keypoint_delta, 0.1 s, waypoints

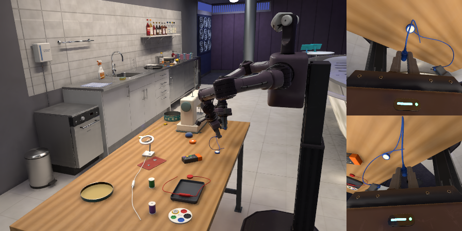R 307 599 1690, 4 90 -43, 88 17 45, 13. L 248 599 1545, 34 91 23, -20 -17 96, 13. Base. Camera 1531, -1 29 96, 100 3 0

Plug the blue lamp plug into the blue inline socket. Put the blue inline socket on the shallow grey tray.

R502498490495502507474498491 L504498501492501500492497527 B500500500
